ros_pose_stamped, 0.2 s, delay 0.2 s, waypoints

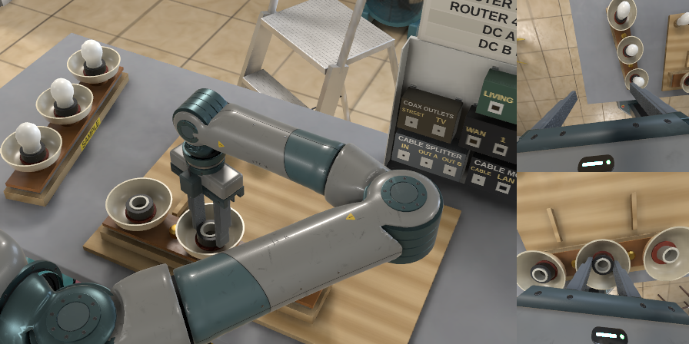R 454 -194 962, 0 0 -100, -32 -95 0, 49. L 564 410 1206, 0 0 -100, 0 -100 0, 128. Base. Camera -264 -633 1917, 65 31 -70, 43 -90 -1
right_pose: {position: {x: 0.4543, y: -0.1942, z: 0.9620}, orientation: {x: -0.986, y: 0.164, z: 0.001, w: 0.000}}
right_gripper: {position: 0.0492}
left_pose: {position: {x: 0.5641, y: 0.4098, z: 1.2056}, orientation: {x: 1.000, y: 0.000, z: 0.000, w: 0.000}}
left_gripper: {position: 0.1280}
base: {forward: 0.0000, left: 0.0000, turn_left: 0.000}

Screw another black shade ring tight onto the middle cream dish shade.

right_pose: {position: {x: 0.4541, y: -0.1943, z: 0.9619}, orientation: {x: -0.869, y: 0.495, z: 0.002, w: 0.000}}
right_gripper: {position: 0.0373}
left_pose: {position: {x: 0.5639, y: 0.4100, z: 1.2051}, orientation: {x: 1.000, y: 0.000, z: 0.000, w: 0.000}}
base: {forward: 0.0000, left: -0.0004, turn_left: 0.000}
